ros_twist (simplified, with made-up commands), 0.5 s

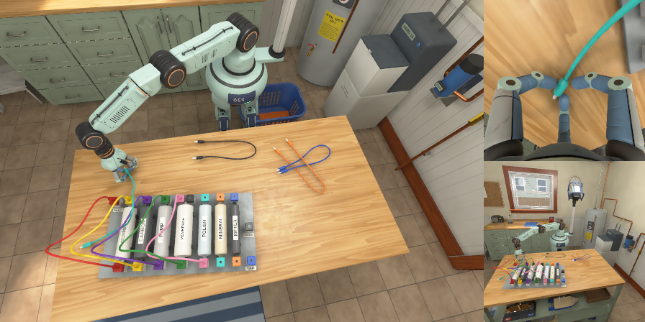R 419 -572 10, 14 8 -99, 45 -89 -1, 27, tips 0 -22 133, 19 10 133, -19 10 133. Base. Camera 884 -197 937, -42 12 -90, 19 98 4

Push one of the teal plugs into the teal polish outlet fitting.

twist: {linear: {x: 0.000, y: 0.000, z: -0.009}, angular: {x: 0.00, y: 0.00, z: 0.00}}
gripper: {position: 0.027}
thumb: {thumb_x: 0.000, thumb_y: 0.000, thumb_z: 0.000}
index: {index_x: 0.000, index_y: 0.000, index_z: 0.000}
middle: {middle_x: 0.000, middle_y: 0.000, middle_z: 0.000}
cmd_vel: {linear: {x: 0.000, y: 0.000}, angular: {z: 0.000}}
